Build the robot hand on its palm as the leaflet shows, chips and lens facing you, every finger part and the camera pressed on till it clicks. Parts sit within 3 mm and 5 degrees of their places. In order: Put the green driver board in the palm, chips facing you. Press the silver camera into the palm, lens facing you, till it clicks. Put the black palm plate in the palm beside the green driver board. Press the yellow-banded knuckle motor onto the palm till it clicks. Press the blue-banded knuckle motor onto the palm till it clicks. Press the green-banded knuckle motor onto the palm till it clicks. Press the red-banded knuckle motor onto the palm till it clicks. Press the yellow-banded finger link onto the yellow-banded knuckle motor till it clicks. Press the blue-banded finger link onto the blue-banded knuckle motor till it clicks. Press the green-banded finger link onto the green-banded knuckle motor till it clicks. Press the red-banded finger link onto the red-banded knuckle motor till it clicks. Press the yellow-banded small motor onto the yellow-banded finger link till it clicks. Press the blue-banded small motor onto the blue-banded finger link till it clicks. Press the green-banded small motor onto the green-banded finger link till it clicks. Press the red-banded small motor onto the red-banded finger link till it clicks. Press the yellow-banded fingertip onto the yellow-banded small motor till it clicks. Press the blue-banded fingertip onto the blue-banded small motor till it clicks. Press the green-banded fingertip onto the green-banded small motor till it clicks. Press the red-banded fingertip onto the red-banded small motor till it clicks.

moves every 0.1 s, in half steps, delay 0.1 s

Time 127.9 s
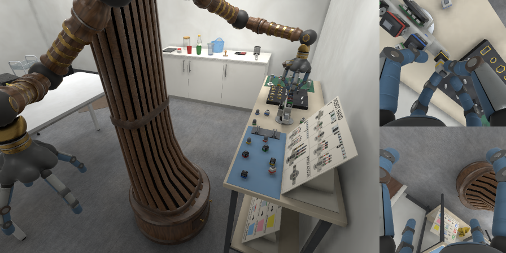C534 R395617340500600500543500590196t500390679i609500679m500609679r391500679e358563436 L650626530491599493410495543011t500516677i546495678m499485677r465500677e577538598

L491544492i517512502
L488550491i517509503
L488554491i517504503
L486552491
L484546489
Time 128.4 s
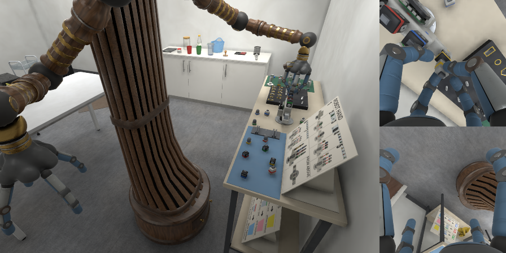C534 R394618340500600500543500590196t500390679i609500679m500609679r391500679e358563436 L652630530490599490409495542011t500513675i541506674m499483678r465500677e577541597

L484528489e504500495
L484512489e506492498
L484510489e506492498
Li516494504e504498495
Li516489504
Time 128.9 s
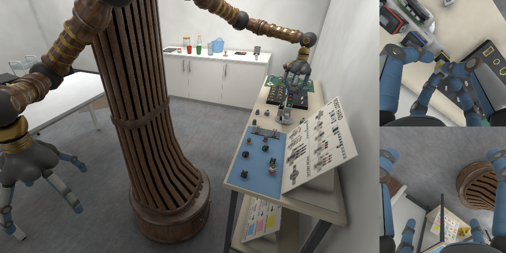C534 R395617340500600500543500590196t500390679i609500679m500609679r391500679e358563436 L652629530490599492409495542011t500511674i540504674m498481679r465500677e577539598

L487512490i516489504
L492510489i516489503
L493506488i516489503
L494500489
L494486489
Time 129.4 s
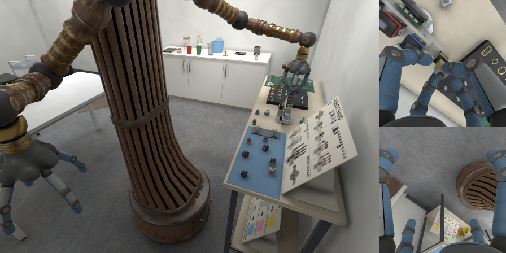C534 R395617340500600500543500590196t500390679i609500679m500609679r391500679e358563436 L650629531491599493410495543011t500512675i539498673m498481679r465500677e577539598

L494474489
L496480491i516510504
Li516511503
Li516511503
Li516511502
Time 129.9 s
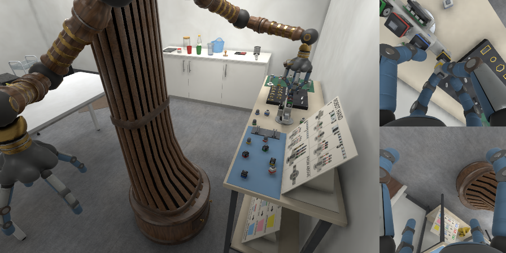C534 R395617340500600500543500590196t500390679i609500679m500609679r391500679e358563436 L651625529492600495410494542011t500512675i552498676m498481679r465500677e578537598

L494502499i516511502
L493492498i516510502
L492482496
L493476498i516492501
L496476498i517489501
